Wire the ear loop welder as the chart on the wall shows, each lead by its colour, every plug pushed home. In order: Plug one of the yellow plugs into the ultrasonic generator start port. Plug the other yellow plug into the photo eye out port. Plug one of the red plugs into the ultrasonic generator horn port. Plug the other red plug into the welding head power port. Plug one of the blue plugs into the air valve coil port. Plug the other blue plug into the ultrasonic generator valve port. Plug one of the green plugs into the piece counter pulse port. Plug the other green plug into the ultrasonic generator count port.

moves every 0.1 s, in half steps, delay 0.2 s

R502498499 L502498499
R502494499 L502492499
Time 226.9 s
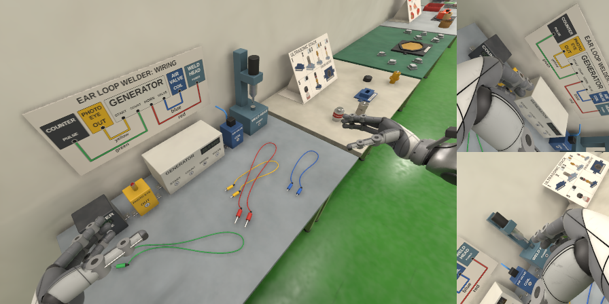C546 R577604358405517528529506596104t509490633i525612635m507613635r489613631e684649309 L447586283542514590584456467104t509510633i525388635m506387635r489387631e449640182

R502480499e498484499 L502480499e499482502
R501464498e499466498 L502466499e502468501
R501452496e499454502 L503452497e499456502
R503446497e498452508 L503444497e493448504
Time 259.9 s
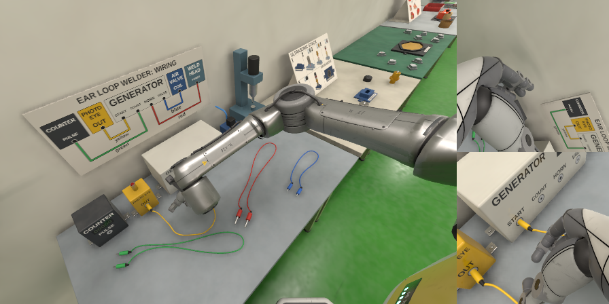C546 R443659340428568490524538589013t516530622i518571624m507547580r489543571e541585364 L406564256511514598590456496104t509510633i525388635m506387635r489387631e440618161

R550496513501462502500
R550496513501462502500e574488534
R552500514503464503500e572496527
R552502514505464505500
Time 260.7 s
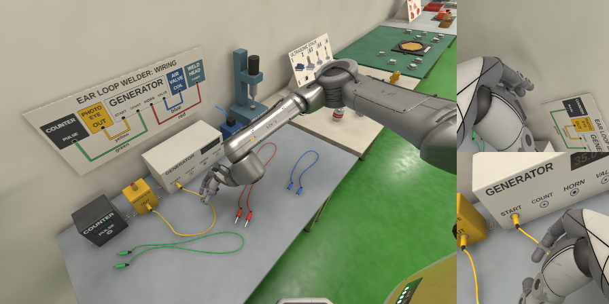C546 R465659344440567457471532590013t516530622i518571624m507547580r489543571e571578379 L406564256511514598590456496104t509510633i525388635m506387635r489387631e441618161

R555512512506464510500
R555510512506464510500e544490505
R552510514506466508500e540490504
R552512514506466510500e520476503
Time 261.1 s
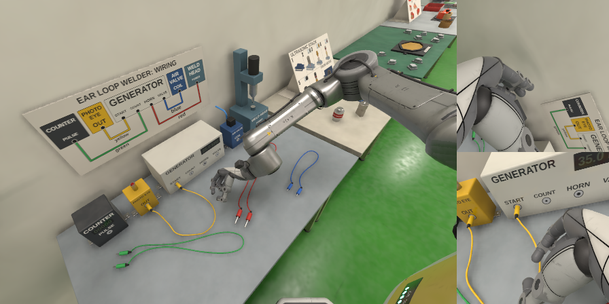C546 R479662346450565443443524578013t516530622i518571624m507547580r489543571e586575382 L406564256511514598590456496104t509510633i525388635m506387635r489387631e441618161

R552512514506466510500e501466502
R551510511506464508500e490466499
R551510511506466508500e481464501
R545508510504468509500
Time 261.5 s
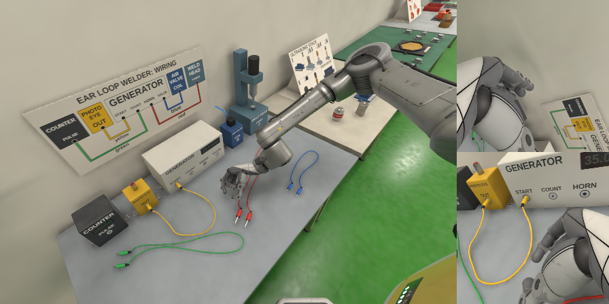C546 R489665349460565436425517564013t516530622i518571624m507547580r489543571e590571382 L406564256511514598590456496104t509510633i525388635m506387635r489387631e441618161

R539506508504472507500
R530506506503480503500
R519504505501488502500
hold
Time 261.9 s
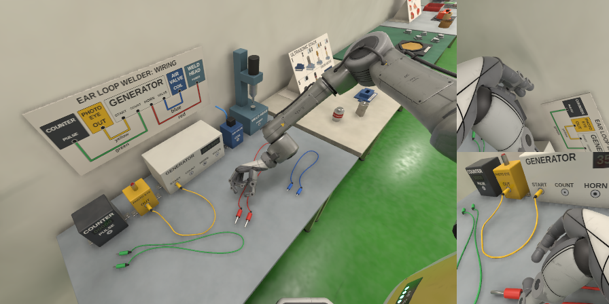C546 R499667351472566430411509545013t516530622i518571624m507547580r489543571e588565382 L406564256511514598590456496104t509510633i525388635m506387635r489387631e441618161

hold
hold
R502498499
hold
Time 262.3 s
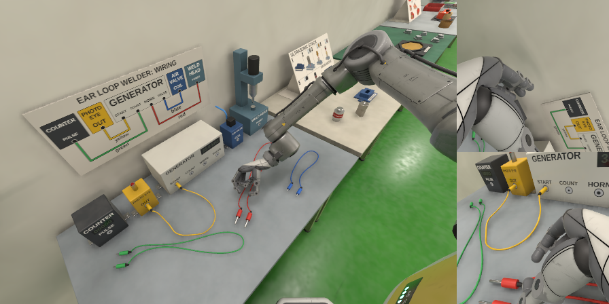C546 R502668351475566429409508540013t516530622i518571624m507547580r489543571e588565382 L406564256511514598590456496104t509510633i525388635m506387635r489387631e441618161

R498504491501498498500
R492512482503498495500
R485522469507496489500
R481528460507496487500
R481530460507496489500
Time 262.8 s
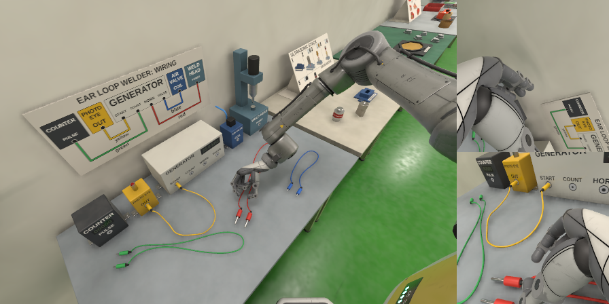C546 R501670349478568430409510539013t516530622i518571624m507547580r489543571e585565382 L406564256511514598590456496104t509510633i525388635m506387635r489387631e441618161

R488530468506496491500
R493526480
R497522489502500499500t500502500i500498500
R500516494t501505500i501495500
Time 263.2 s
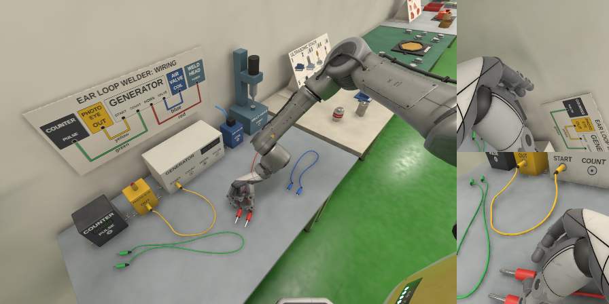C546 R497677341485573433408515537013t516530622i518571624m507547580r489543571e575567381 L406564256511514598590456496104t509510633i525388635m506387635r489387631e441618161

R501510498500500500500t500504499i500496499
R493502502t500501500i500499500
R486500505501500502500t500501500i500499500e475502493
R486504505505500512500t500506499i501494498m500500498r500500499
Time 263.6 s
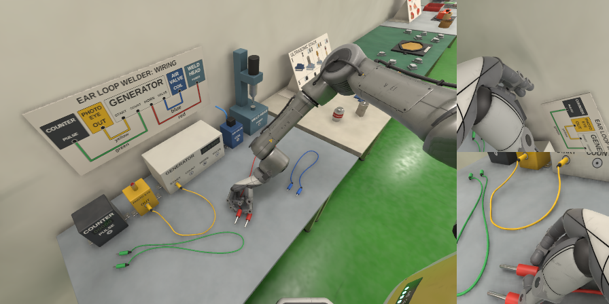C546 R496680340486573433408516537007t517534622i518567623m507547580r489543571e574570380 L406564256511514598590456496104t509510633i525388635m506387635r489387631e441618161

R491508504509500521500t501511497i502489495m500500496r500500497
R499506504506500516500t501511497i502490496r500500497
R503502503502500507500t499498501i499503502m500500502r500500502
Rm500500502
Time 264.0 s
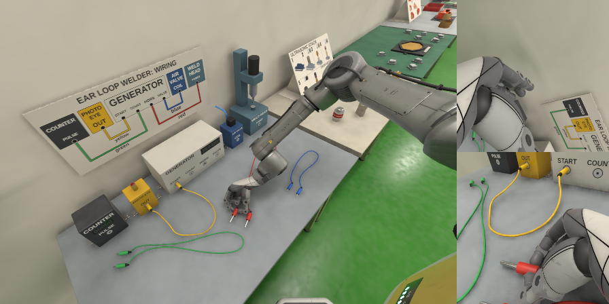C546 R493681341478574436407505537001t518537621i519563622m507547576r489543568e578577380 L407564256511514598590456496104t509510633i525388635m506387635r489387631e441618161

Rt500500501i500501501m500501503
Rt500508498i501493497m500501499r500501499
Rt501513495i502487494m500500497r500500497
R504500499499500502500t501515494i502485493r500500497
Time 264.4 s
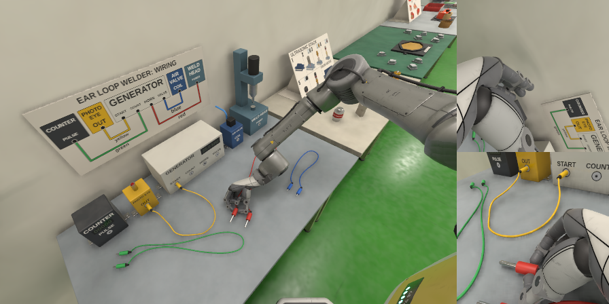C546 R493681341478574437407504537004t517536622i519566624m507547579r489543570e579577380 L406564256511514598590456496104t509510633i525388635m506387635r489387631e441618161

Rt501514495m500500497r500500497
R502498499t501514496m500500497r500500497
Rt501514496m500500497r500500497
Rt501514495m500500497r500501497
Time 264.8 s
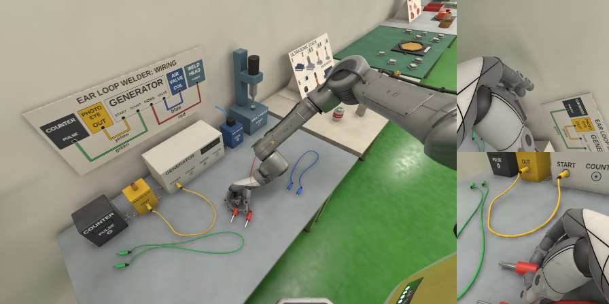C546 R493682341477574437407503537001t518538622i519564623m507547575r489544567e580578381 L406564256511514598590456496104t509510633i525388635m506387635r489387631e441618161

Rt501514495m500500497r500501497
Rt501510497i502490496m500500497r500501497
Rt500506498i501494498m500500497r500501497
Rt500506498m500501497
R500500500t500506498r500501499
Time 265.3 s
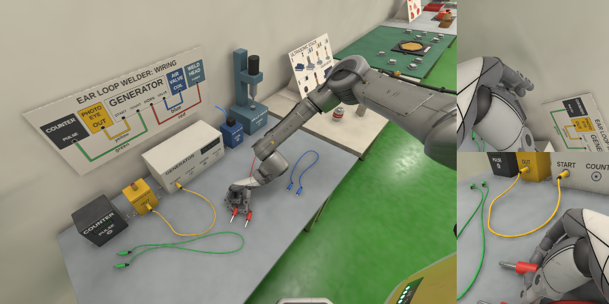C546 R493681341477574437407503537001t518538622i519564623m507547571r489545562e580578381 L406564256511514598590456496104t509510633i525388635m506387635r489387631e441618161

Rt500506498m500501499r500501499
R502500499
Rt501508498i502492497
Rt501510497i502490496
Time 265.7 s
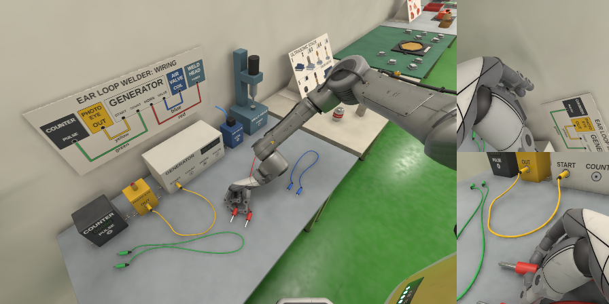C546 R493681341477574437407503537003t518537622i519564624m507548568r489546560e579578380 L406564256511514598590456496104t509510633i525388635m506387635r489387631e441618161

R502496499t501512496i502488494
R502492499t501513495i502487493
R502482501500502500500t500509497i501491496
R501474502498506499500t500506498i501494497
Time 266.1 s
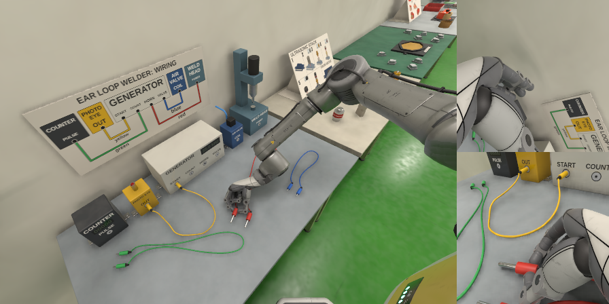C546 R493681341477574437407503537002t518538622i519564624m507548568r489546560e580578381 L406564256511514598590456496104t509510633i525388635m506387635r489387631e441618161

R500470508497512497500t500506498
R499470512493520496500
R498474516491528496500t500507498i501492497
R497478520491532494500t501509497i502491496
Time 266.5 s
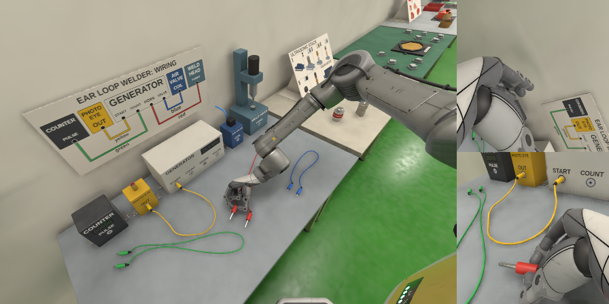C546 R492676342474573437410506543003t518538622i519564623m507548568r489546560e584574381 L406564256511514598590456496104t509510633i525388635m506387635r489387631e441618161

R497478520491534494500t501510497i502490496
R495478517489534493500t501512496i502488495
R497480520489534493500t501513496i502487494
R497480520491536496500t501514495i502486493
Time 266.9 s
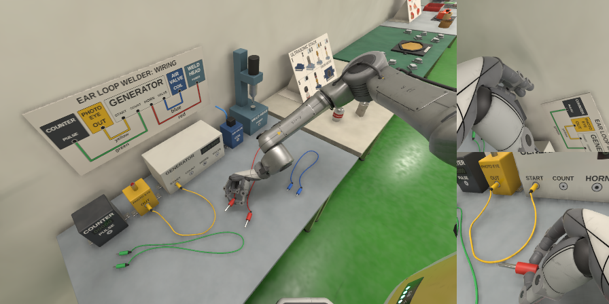C546 R491671346464571439422513561002t518538622i519564624m507548568r489546560e592578382 L406564256511514598590456496104t509510633i525388635m506387635r489387631e441618161

R497478520491536496500t501514495i503486493
R496478522491536494500t501514495
R495480519491536494500t501514495
R494480517489534493500t501514495
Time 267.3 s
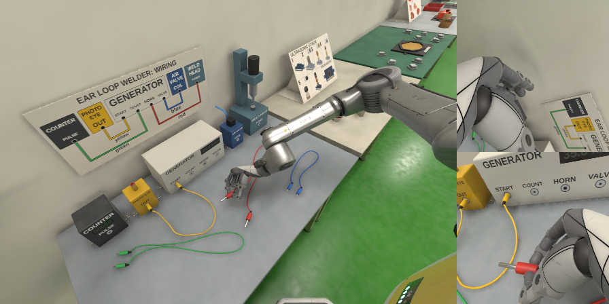C546 R489667351452568445441522578002t518538622i519564624m507548568r489546560e602587380 L406564256511514598590456496104t509510633i525388635m506387635r489387631e441618161

R494480517489534493500t501514495
R494482517491536496500t501514495
R495488519495536497500t501514495
R495494519495536497500t502514495
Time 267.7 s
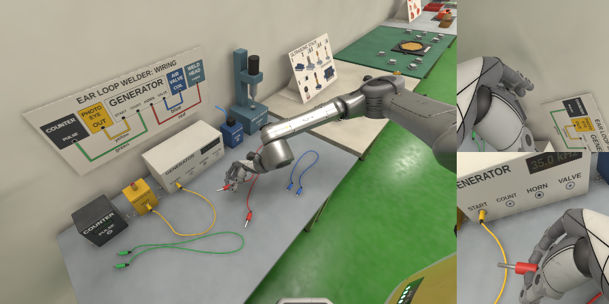C546 R487662356443567454465531588001t518539622i520564624m507548568r489546560e604592379 L406564256511514598590456496104t509510633i525388635m506387635r489387631e441618161

R493500519496536499500t502514495
R493506519498536499500
R493508519498536499500
R493508519498536499500
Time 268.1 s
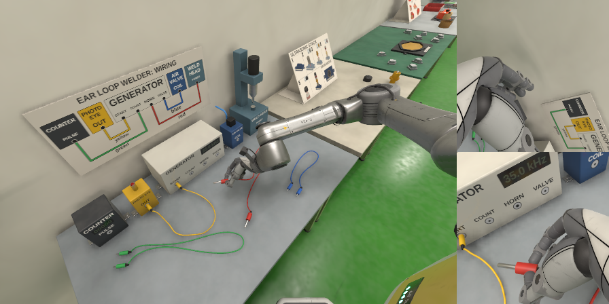C546 R485661361433567468491536593001t518539622i520564624m507548568r489546560e602597377 L406564256511514598590456496104t509510633i525388635m506387635r489387631e441618161

R491510518498538499500
R491510518498538499500
R491508518498536499500
R491508518498536499500
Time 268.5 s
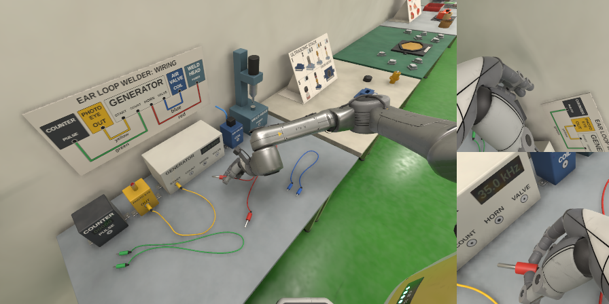C546 R483663367427567486517538591001t518539622i520564624m507548568r489546560e597604375 L406564256511514598590456496104t509510633i525388635m506387635r489387631e441618161

R491508520498536499500
R489510520498536499500
R484514523499534498500
R476518527499530498500
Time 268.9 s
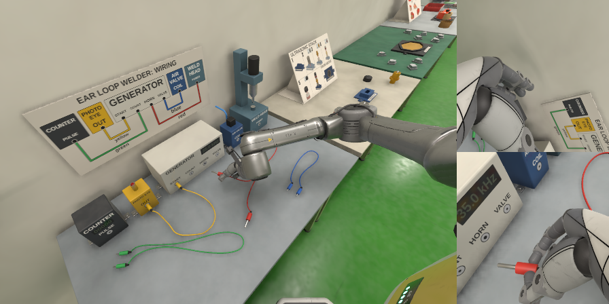C546 R481665373426567507544541580001t518539622i520564624m507548568r489546560e587611371 L406564256511514598590456496104t509510633i525388635m506387635r489387631e441618161

R474522528498524499500t502511496i501487494e445508490
R474524528500520500500t502513495i501486493e445494496
R477518523501514498500t502514495i502485492e451486498
R485510517501510498500e464486497
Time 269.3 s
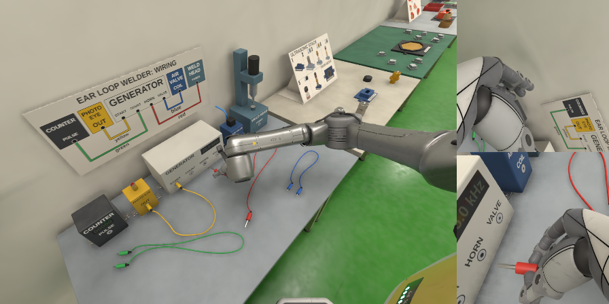C546 R476670378429568520559541569002t518539622i519564624m507548568r489546560e578613369 L406564256511514598590456496104t509510633i525388635m506387635r489387631e441618161

R494506509e478490498
Rt502511496i502488494
Rt502507498i502492496
Rt501506498i501493497
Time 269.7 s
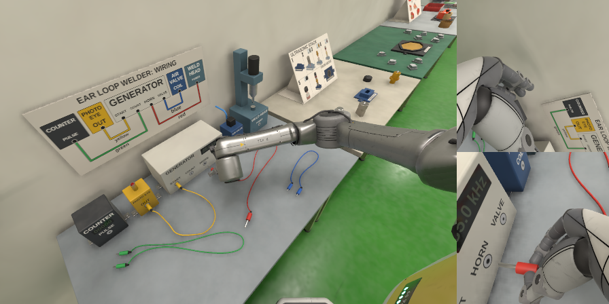C546 R472673382432569526565540564001t518539622i519564624m507548568r489546560e571610369 L406564256511514598590456496104t509510633i525388635m506387635r489387631e440618161

hold
R499498502
R496498507e489490501
R493496511499502502500e484484504
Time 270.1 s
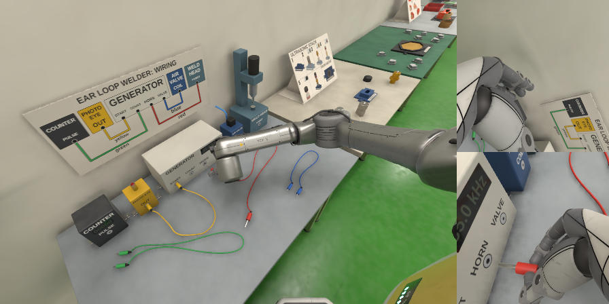C546 R472673382432569526565540564002t518538622i518564624m507548568r489546560e571610369 L406564256511514598590456496104t509510633i525388635m506387635r489387631e440618161

R492496514e483484504
R492498516e484488500
R490498514
R491498510
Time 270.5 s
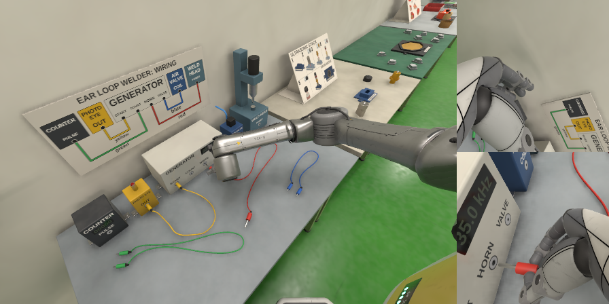C546 R470673385432568526566541564002t518538622i518564624m507548568r489546560e568607370 L406564256511514598590456496104t509510633i525388635m506387635r489387631e440618161

R496498507
R499498504
R499498502
hold
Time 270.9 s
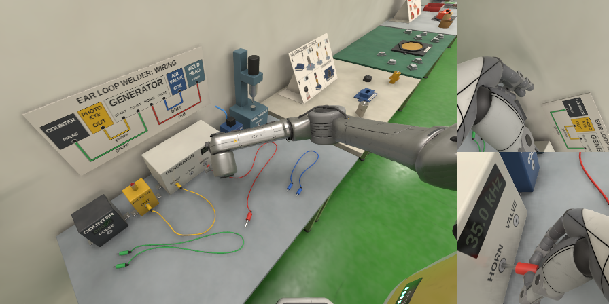C546 R468673387432568526566541564002t518538622i518564624m507548568r489546560e567606369 L406564256511514598590456496104t509510633i525388635m506387635r489387631e441618161

hold
hold
Rt502509497i502490495
R502500501
Rt502510497i502489495
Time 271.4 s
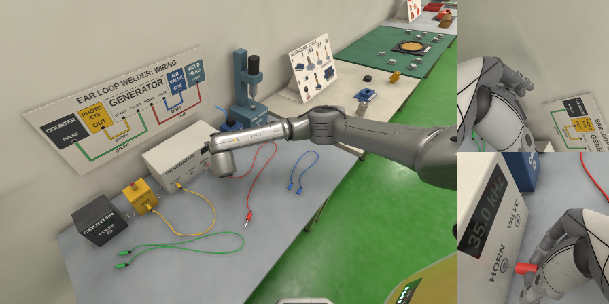C546 R468673388432568526565541564002t518538622i518564624m507548568r489546560e566606369 L406564256511514598590456496104t509510633i525388635m506387635r489387631e441618161

hold
R499498502
R497498505
R496498509
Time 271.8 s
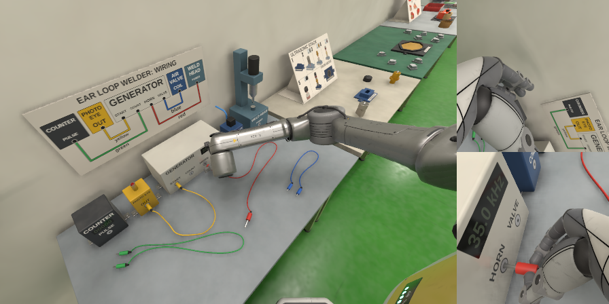C546 R467673388432568526565541564002t518538622i519564624m507548568r489546560e566606369 L406564256511514598590456496104t509510633i525388635m506387635r489387631e441618161

R493498511t502512496i502488494
R493498511t502514495i503486493
R494498509t502516494i503484491
R496496507t503518493i504482490
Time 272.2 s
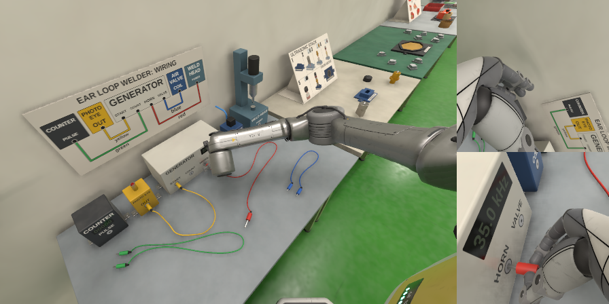C546 R466673389432568526565541564002t518538622i519564624m507548568r489546560e565606369 L406564256511514598590456496104t509510633i525388635m506387635r489387631e441618161

R496496507t503520492i504480489
R493496511t503521492
R493496513t503521492i504480489
R490496516t503521492
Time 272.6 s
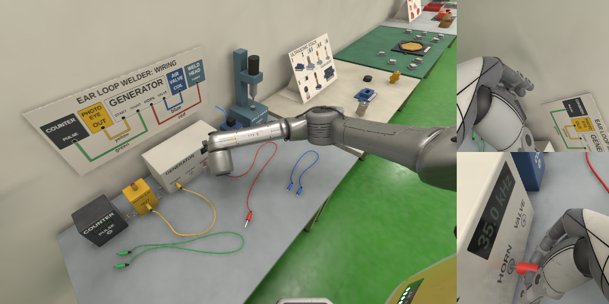C546 R465673390432568526566541563001t518539621i519564623m507548568r489546560e564606368 L406564256511514598590456496104t509510633i525388635m506387635r489387631e441618161

R487496519t503521492
R485496519502500501500t502521492
R488496515t502521491
Rt502521491
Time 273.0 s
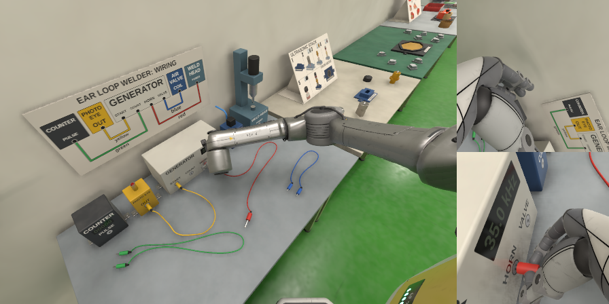C546 R464673391432568527566541563001t518539621i519564623m507548568r489546560e562606368 L406564256511514598590456496104t509510633i525388635m506387635r489387631e441618161

Rt502521492
Rt502521492
Rt502521492
R496496509t502516494i503484492
R498496506t501505498i501494498
R501498502t500499500i499500500
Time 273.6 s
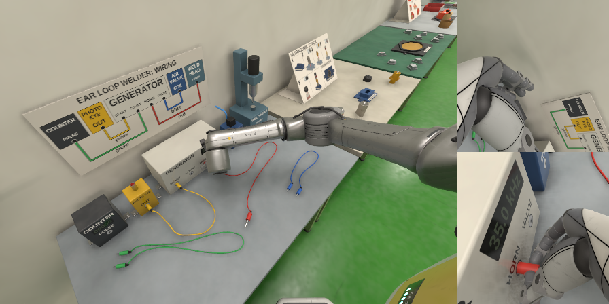C546 R463673392432568527566541564001t518539621i519564623m507548568r489546560e562606368 L406564256511514598590456496104t509510633i525388635m506387635r489387631e441618161

Ri498501500
R500498500
R502494499t500500499i500501500
R505492495t500498500i500502500
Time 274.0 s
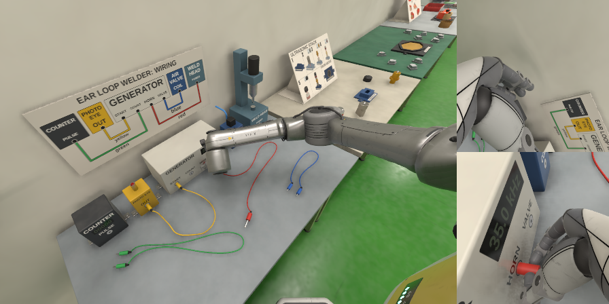C546 R463673392432568527566541564004t517536622i519565623m507548568r489546560e562606368 L406564256511514598590456496104t509510633i525388635m506387635r489387631e441618161

R510488492t499494500i499505499m500499504r500499503
R514482487t499495501i499506500m500498507r500499506
R519470482t499496501i499504500m500498508r500499507
R524462477i500501501m499500507r500499506
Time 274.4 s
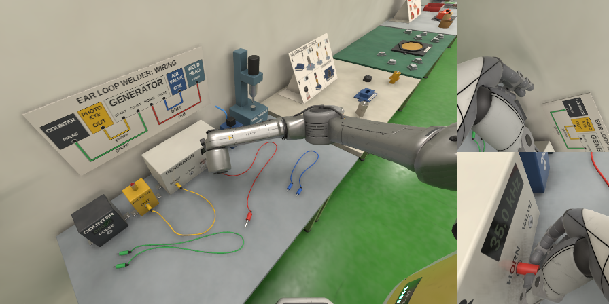C546 R464672391432568527566540564007t517534621i519568623m507548569r489546561e563605369 L406564256511514598590456496104t509510633i525388635m506387635r489387631e441618161

R530460473500496500500m499501505r500499505
R532462471500490500500i500499500
R532472473500480500500m500500502r500499502
R531484475502472501500
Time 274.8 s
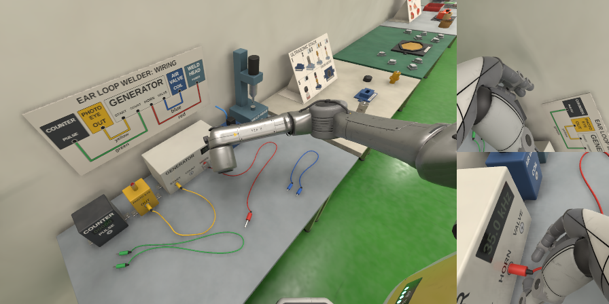C546 R469665386432568526565540565012t516531622i518572624m507547578r489544569e568602372 L406564256511514598590456496104t509510633i525388635m506387635r489387631e441618161

R531492477502468501500m500500501
R530496479502466501500
R528498480502464501500
R528498480502462501500
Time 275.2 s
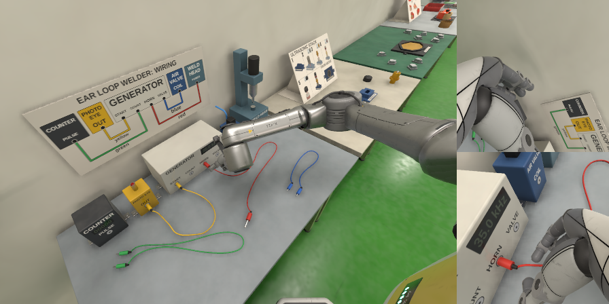C546 R475661380428568514551540576012t516530622i518572624m507547580r489543571e578598376 L406564256511514598590456496104t509510633i525388635m506387635r489387631e441618161

R528498480501462502500
R528498480501462502500
R528498480502464501500
R526496480502464501500
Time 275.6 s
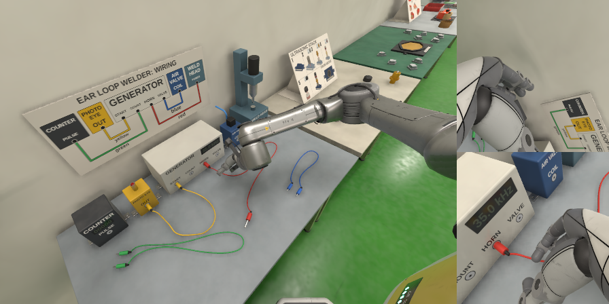C546 R480660375426567495528538588012t516530622i518572624m507547580r489543571e590594378 L406564256511514598590456496104t509510633i525388635m506387635r489387631e441618161

R525496482502462501500
R525498482502462501500
R526498480501464502500
R526500480503464505500
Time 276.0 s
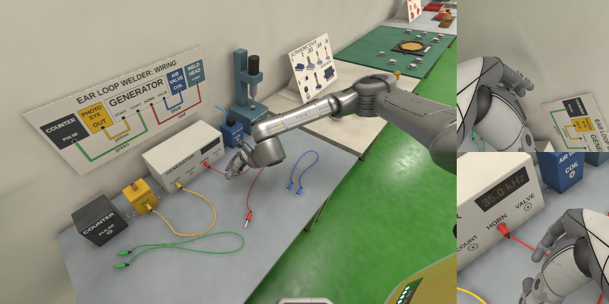C546 R486660370430568476503536593012t516530622i518572624m507547580r489543571e599589380 L406564256511514598590456496104t509510633i525388635m506387635r489387631e441618161

R526502480505464505500
R526506480506464508500
R526508480506466508500
R526510480508466510500
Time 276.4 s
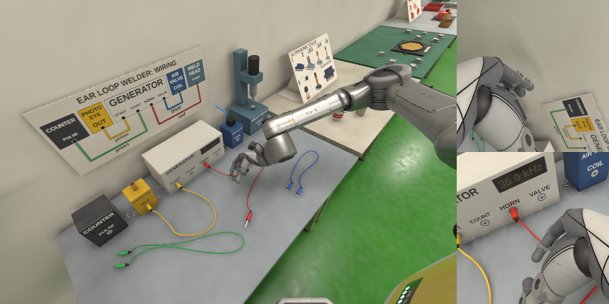C546 R492661365438567460476533591012t516530622i518572624m507547580r489543571e607584380 L406564256511514598590456496104t509510633i525388635m506387635r489387631e441618161

R524510477508466510500
R524512477508466510500
R524510477508466510500
R524510477508466510500
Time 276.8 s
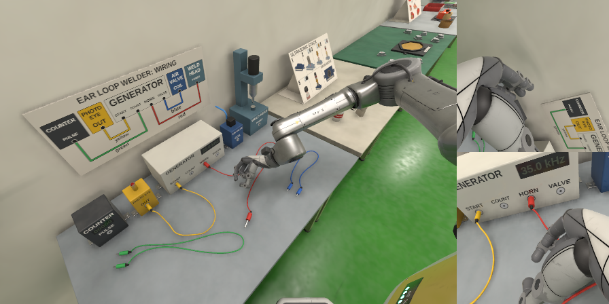C546 R497663360445566448451525584012t516530622i518572624m507547580r489543571e611581380 L406564256511514598590456496104t509510633i525388635m506387635r489387631e441618161

R524510477508466510500
R524510477508466510500
R523510477508466510500
R523510477508466510500
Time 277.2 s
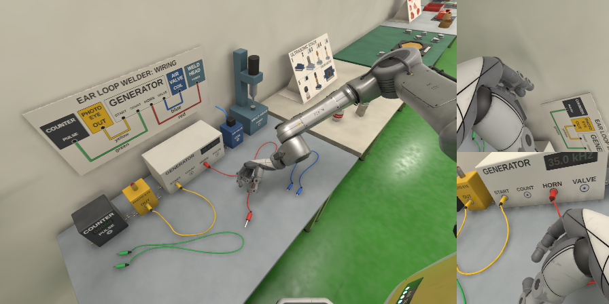C546 R503666354456565439427514567012t516530622i518572624m507547580r489543571e607573382 L406564256511514598590456496104t509510633i525388635m506387635r489387631e441618161

R523508477506470508500
R520506480507474506500
R514506487505480505500e472490503
R508502492503488503500e473492501
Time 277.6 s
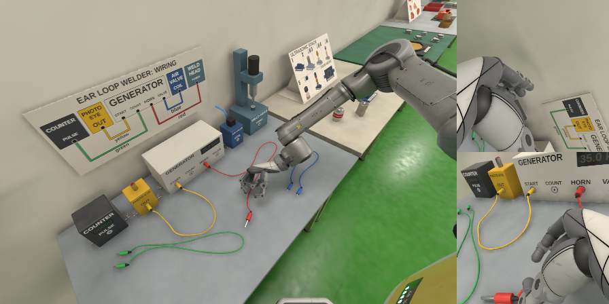C546 R508668349465566433414506551012t516530622i518572624m507547580r489543571e603570382 L406564256511514598590456496104t509510633i525388635m506387635r489387631e441618161

hold
hold
R502500499
hold
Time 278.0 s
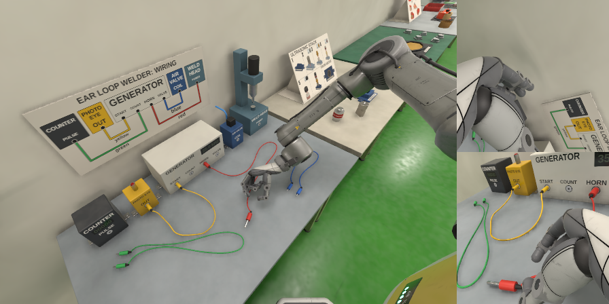C546 R510669347470567432409502542012t516530622i518572624m507547580r489543571e600569382 L406564256511514598590456496104t509510633i525388635m506387635r489387631e440618161

R502500499
R500504492
R494512482502498499500
R489522470507496496500
R484528459512496495500
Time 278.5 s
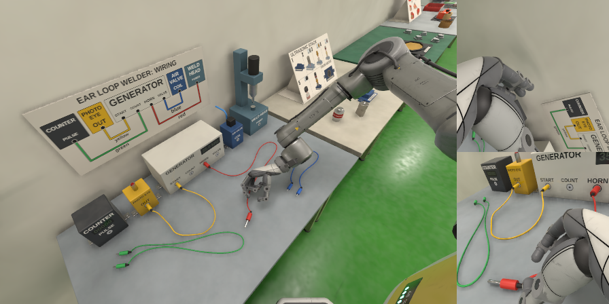C546 R510670346471567432409502542012t516530622i518572624m507547580r489543571e600569382 L406564256511514598590456496104t509510633i525388635m506387635r489387631e440618161

R486532459510496494500
R490530468507498496500
R495526480505498497500
R499522489t500502500i500498500
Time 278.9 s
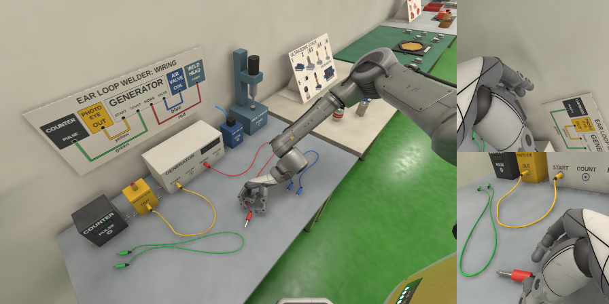C546 R506677338476573436408504539012t516530622i518572624m507547580r489543571e596575382 L406564256511514598590456496104t509510633i525388635m506387635r489387631e440618161

R500516494i500499500
R501508496t501506498i501494498m500500498r500500499
Rt500502500i500497500m500501500r500500501
Rt500504499i500496499r500501500
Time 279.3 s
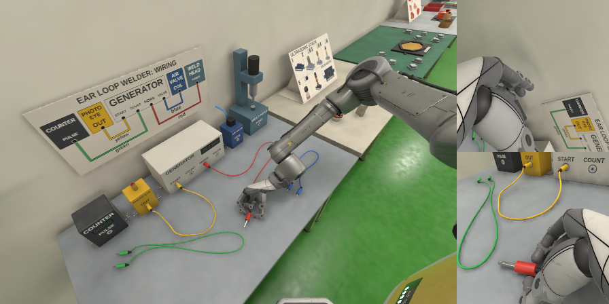C546 R506681337477574437408503538009t517533622i518570623m507547580r489543571e595581381 L406564256511514598590456496104t509510633i525388635m506387635r489387631e440618161

Rt500499501i500501501m500500501r500500501
Rt500500501i500499501m500500501
Rt500503501i500496501r500500501
Rt501505500
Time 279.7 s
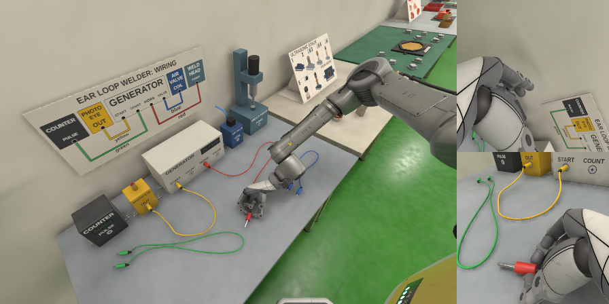C546 R506681337477575438408503538006t517535622i518568623m507547580r489543571e595581381 L406564256511514598590456496104t509510633i525388635m506387635r489387631e440618161

Rt501505500i501494500
Rt501504499i501496498
Rt501509497i502490495m500500497r500501498
Rt502515494i503484492r500500497
